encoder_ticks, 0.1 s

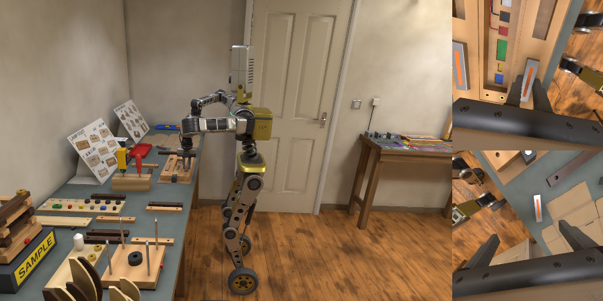R joints 100 73 -103 129 -90 85 -12, 332 -272 152, 0 0 -100, 93 -37 0, 110. L joints 94 25 -116 111 84 -66 -6, 366 76 48, 1 1 -100, -100 4 -1, 19. Torso joints 464. Base. Camera 242 1611 742, -7 -93 -35, -100 5 5
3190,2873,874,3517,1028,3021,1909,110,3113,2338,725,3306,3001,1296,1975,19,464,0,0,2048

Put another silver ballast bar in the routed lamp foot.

3153,2860,859,3488,992,2985,1913,70,3113,2338,726,3308,3005,1292,1976,29,463,0,0,2048
